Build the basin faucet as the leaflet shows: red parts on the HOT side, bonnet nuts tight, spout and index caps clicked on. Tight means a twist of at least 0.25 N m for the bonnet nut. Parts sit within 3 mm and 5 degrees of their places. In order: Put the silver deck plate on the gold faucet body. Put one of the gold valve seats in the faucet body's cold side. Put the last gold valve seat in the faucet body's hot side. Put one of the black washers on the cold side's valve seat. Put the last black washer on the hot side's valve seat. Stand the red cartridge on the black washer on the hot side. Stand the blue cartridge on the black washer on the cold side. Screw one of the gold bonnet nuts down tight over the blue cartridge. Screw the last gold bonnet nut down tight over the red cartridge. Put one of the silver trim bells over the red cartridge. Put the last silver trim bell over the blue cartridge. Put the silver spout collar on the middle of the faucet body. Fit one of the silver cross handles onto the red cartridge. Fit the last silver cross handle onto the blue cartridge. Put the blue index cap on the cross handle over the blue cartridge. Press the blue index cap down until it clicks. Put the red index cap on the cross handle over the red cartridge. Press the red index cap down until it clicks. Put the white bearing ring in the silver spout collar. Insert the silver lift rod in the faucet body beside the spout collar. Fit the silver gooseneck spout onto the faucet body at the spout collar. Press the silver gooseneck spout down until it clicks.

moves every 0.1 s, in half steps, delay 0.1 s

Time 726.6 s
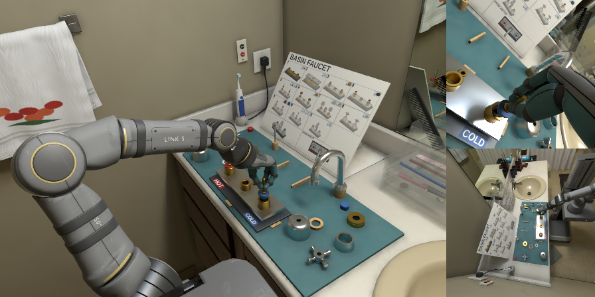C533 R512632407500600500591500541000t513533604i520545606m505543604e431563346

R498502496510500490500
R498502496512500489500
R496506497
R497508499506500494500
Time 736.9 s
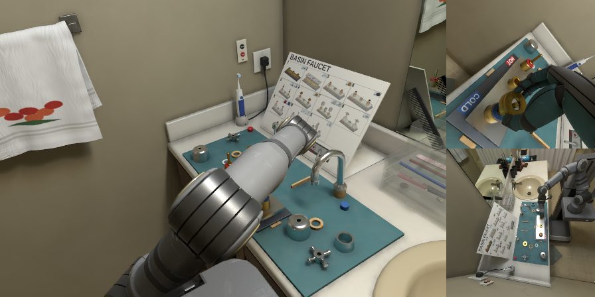C533 R512634408500600500450500587035t513515604i520562605m505562605e492568319

R498512501500500500500
Rt502517496
hold
hold
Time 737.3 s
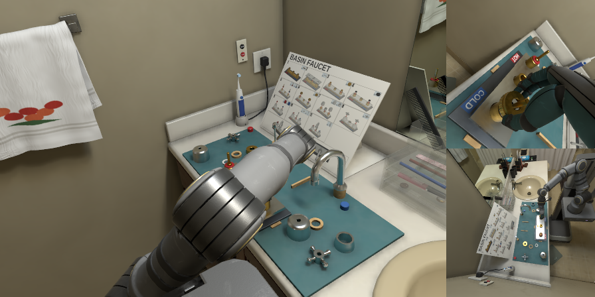C533 R511638408500600500450500586035t513515604i520562605m505562605e493569320

hold
R500500500
R502502499501500497500
R502504499
R502506499
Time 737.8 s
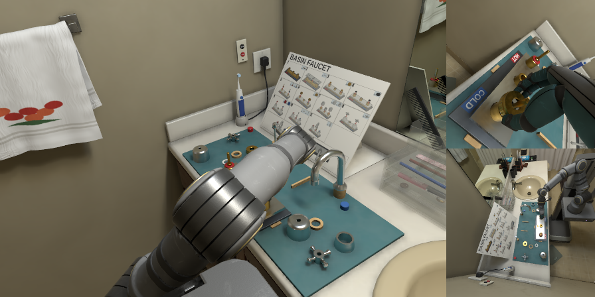C533 R512638408500600500450500586035t513515604i520563605m505562605e493569320

R500510500
R499512503
R499514503
R498512501
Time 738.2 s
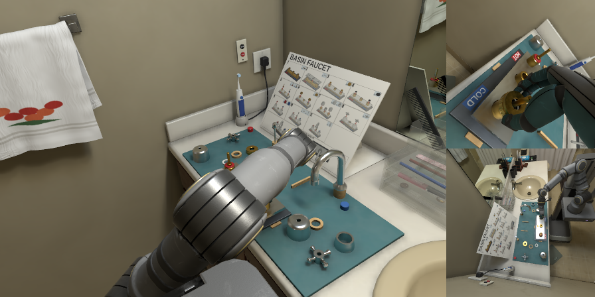C533 R512639407501600500450500586035t513515604i520563605m505562605e493569320

hold
hold
R500500500
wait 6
R500500500498524501500t502519496i499489498m499490497
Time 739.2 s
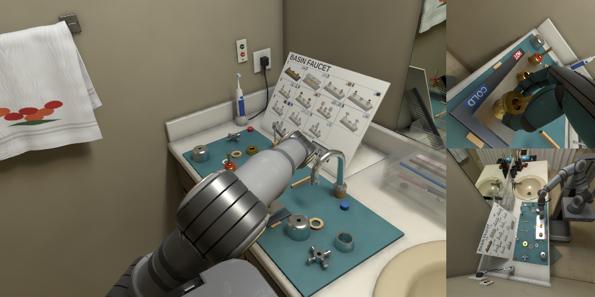C533 R512641408501600500450500586035t513516604i520563605m505563605e494569320

R498500501498550501500t502526493i499486497m499487496
R499498503500592500500
R499498503500622500500t502526492i499485497
R501500502499630498500e350436537
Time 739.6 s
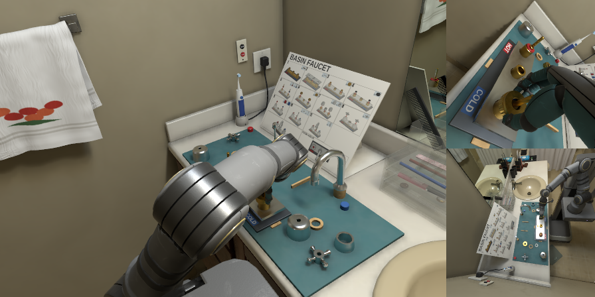C533 R512640408500600500476500597034t513516604i521562605m504562605e488566320

R500504500498622501500t503527492i498486497e369456540
R502504499498610501500
R502504499500600500500
R500504500500596500500
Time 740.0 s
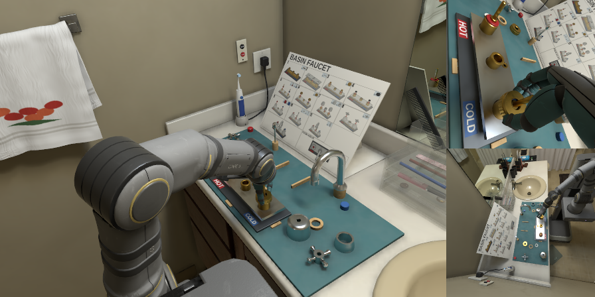C533 R512640407501600499539501592034t512516604i521562606m504562605e467557324

R500502500501592502500
R501502502501586502500
R501502502502564499500
R501500502501540497500
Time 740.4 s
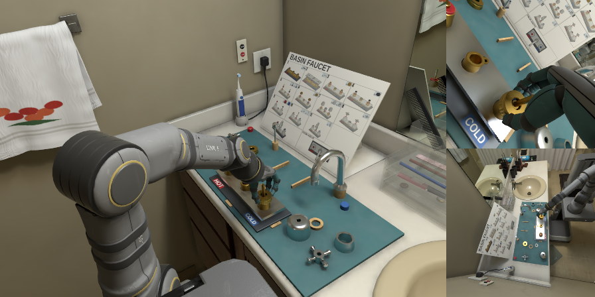C533 R512641407499600499576501565034t513516604i521562606m504562605e459556329

hold
hold
hold
hold
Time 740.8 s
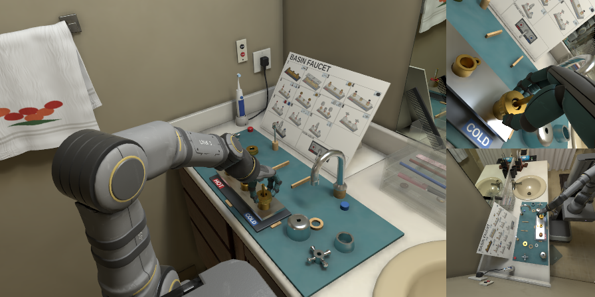C533 R512641407500600499584500555034t512516604i521562606m504561605e458556330

hold
R500500500501500502500t503521495i498489498m500491498
R501500502t501507499i499496499m500497499
R501500524501494502500t500499500i500501500m500501500
R507500546500490500500t500499500i500501500m500501500
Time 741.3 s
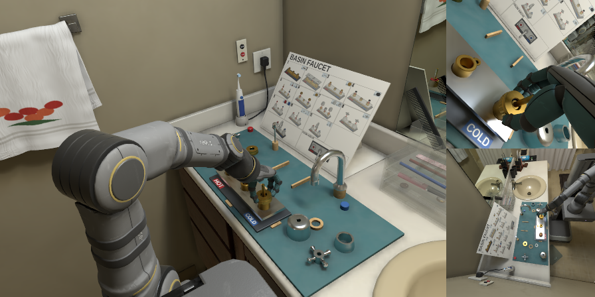C533 R512641408500600500584500555035t512514605i521563605m504562605e458556330

R521500561500486500500t500499500i500502500m500502500
R540500563500484500500t502502500i500503500m500503500
R558500541500482500500t501503500i500506500m500506500
R569498515500482500500t499501500i500510500m500511500
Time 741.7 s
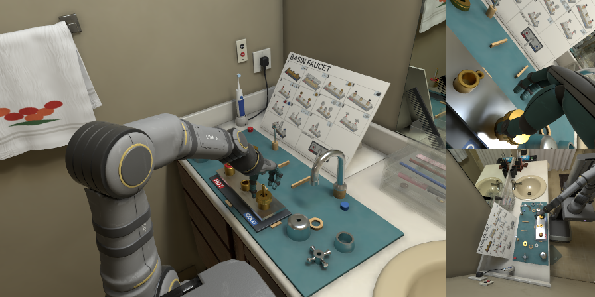C533 R514641416499600500580501560049t516503605i521565605m504564605e460557337

R561498483502482499500t494499500i500510500m501510500
R546498459501482497500t490499500
R514498445501480497500t483497500i499503500
R482500444499480498500t481491500
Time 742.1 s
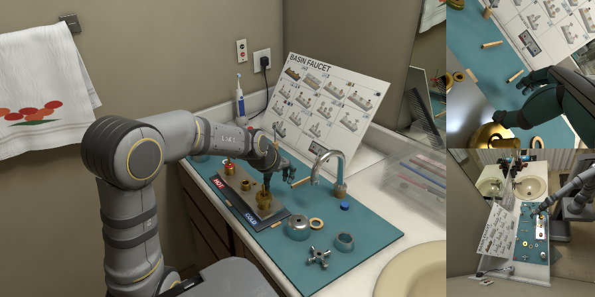C533 R523641415499600500574500567049t523513604i521575606m505575605e462558341

R450500465500480500500t486485499
R435498494500480500500t494485498
R441498525500482500500t498490498
R455500547500482500500t502495499
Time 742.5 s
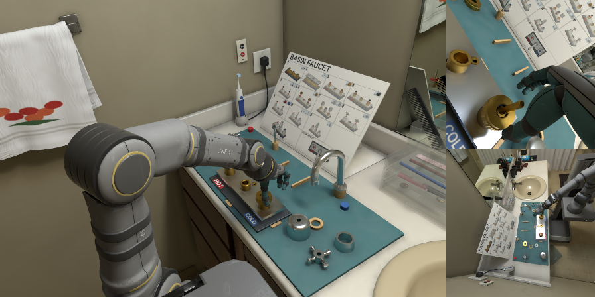C533 R517641410500600500567500574063t505500603i520576606m505575605e460557334

R482500560500482500500t504498500
R509500563500482500500t507502501
R536498551500482500500t507507502
R554498530502482499500t502511502
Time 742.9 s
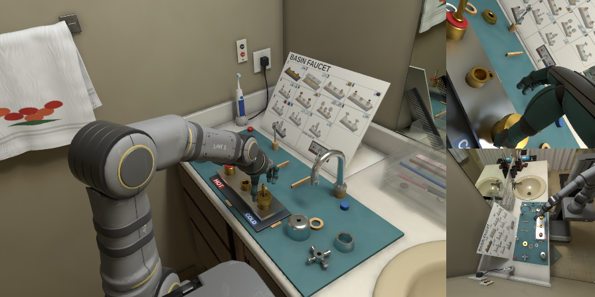C533 R513641417499600500560501580072t514491603i520576606m505575605e460557337

R558500494502482499500t496513501
R547500466502482499500t492511501
R524500447500480500500t485508501
R495502439500480500500t483498500
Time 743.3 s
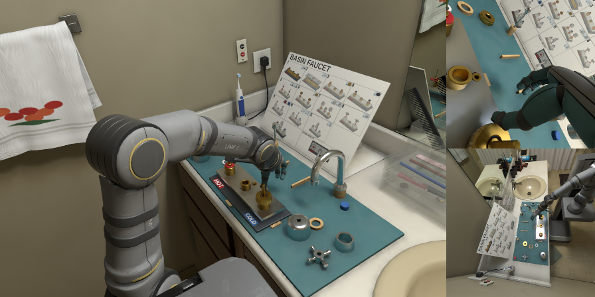C533 R521641418499600500554500584051t524512604i520576606m505575605e463558342

R460502451500480500500t485491500
R440500473500480500500t491487499
R435500505500480500500t497486500
R441500534500482500500t503489500
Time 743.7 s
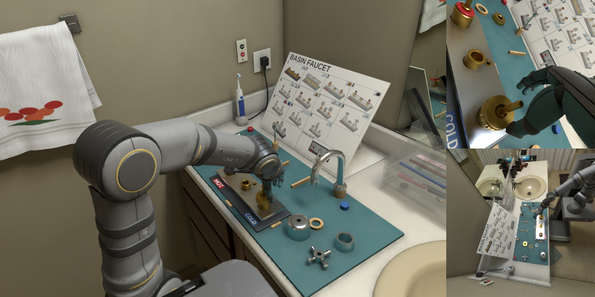C533 R516641411500600500545500589056t502508603i520576606m505575605e461557336

R463500554500482500500t508493501
R488500563500482500500t512499501
R520500559500482500500t513505502
R544502545502482499500t507511502
